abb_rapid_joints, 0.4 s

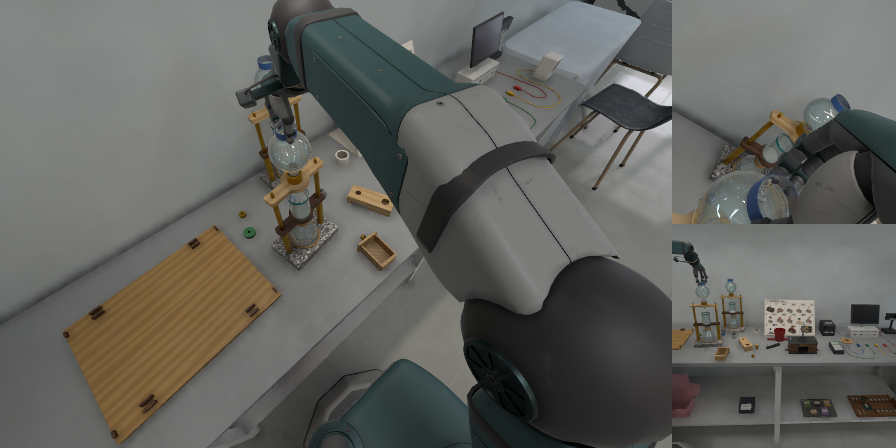R joints -77 25 68 50 -1, 195 632 442, 1 1 -100, 22 98 1, 33, tips 16 21 124, 22 69 126, 4 69 125. Torso joints 629. Base. Head 50 57. Camera -15 227 788, 35 42 -84, 77 -64 0
MoveAbsJ [-76.6,24.6,67.7,50.3,-1.0], vmax, fine, tool0;
g_MoveTo 33.1;
Set_thumb [16.4,20.7,124.4];
Set_index [22.2,69.0,125.8];
Set_middle [3.9,68.6,125.2];
Set_torso [629.3];
Set_base [0.0,0.0,0.0];
Set_head [50.0,57.1];

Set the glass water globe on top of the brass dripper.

MoveAbsJ [-76.6,24.6,69.2,48.7,-1.0], vmax, fine, tool0;
g_MoveTo 18.6;
Set_thumb [19.3,50.7,114.6];
Set_index [20.4,48.8,119.8];
Set_middle [4.4,58.1,120.8];
Set_base [-0.1,0.0,0.0];
